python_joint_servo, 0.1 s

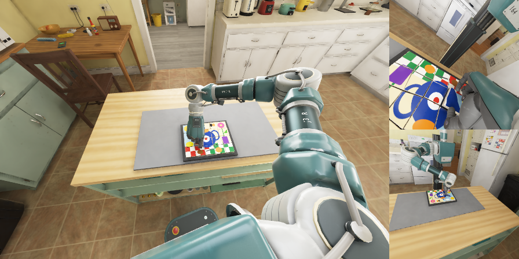R joints 87 45 -108 95 -59 86 63, 418 -155 42, 0 0 -100, -94 33 0, 25, tips 16 19 107, 17 74 108, 6 45 63, -10 42 56, -22 41 51. Torso joints 657. Base. Camera 122 -28 578, 55 -19 -81, -33 -94 0
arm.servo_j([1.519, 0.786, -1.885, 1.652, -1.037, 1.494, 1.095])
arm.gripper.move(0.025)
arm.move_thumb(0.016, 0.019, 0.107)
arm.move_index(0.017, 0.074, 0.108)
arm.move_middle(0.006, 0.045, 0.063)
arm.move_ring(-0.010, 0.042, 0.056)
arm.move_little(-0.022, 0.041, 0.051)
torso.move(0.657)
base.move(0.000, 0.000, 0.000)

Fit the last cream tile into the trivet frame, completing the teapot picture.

arm.servo_j([1.514, 0.765, -1.893, 1.636, -1.043, 1.500, 1.109])
arm.gripper.move(0.010)
arm.move_thumb(0.016, 0.024, 0.106)
arm.move_index(0.017, 0.070, 0.106)
arm.move_ring(-0.011, 0.043, 0.056)
arm.move_little(-0.021, 0.041, 0.051)
